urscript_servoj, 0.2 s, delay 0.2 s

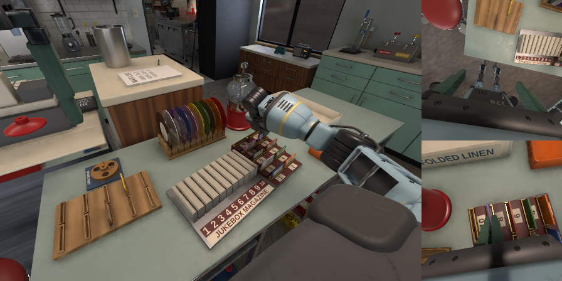R joints 77 52 -50 69 38 -96 88, 564 -578 98, 7 -48 -88, -99 -14 0, 3. L joints 138 16 -69 92 -59 115 -92, 362 48 466, 0 0 -100, 0 -100 0, 110. Torso joints 464. Base. Head -32 38. Camera 149 -46 554, 67 -42 -62, -53 -85 0
servoj([1.3505, 0.9048, -0.8696, 1.1999, 0.6651, -1.6674, 1.5359]) # right
rq_move(248) # right
servoj([2.4065, 0.2855, -1.2114, 1.5988, -1.0238, 2.0065, -1.6142]) # left
rq_move(0) # left
set_torso([0.464])
set_base([0.000, 0.000, 0.0000])
set_head([-0.5596, 0.6675])

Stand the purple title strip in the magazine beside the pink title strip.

servoj([1.3384, 0.8949, -0.8710, 1.1788, 0.6576, -1.6438, 1.5362]) # right
rq_move(255) # right
set_base([0.000, 0.000, 0.0001])
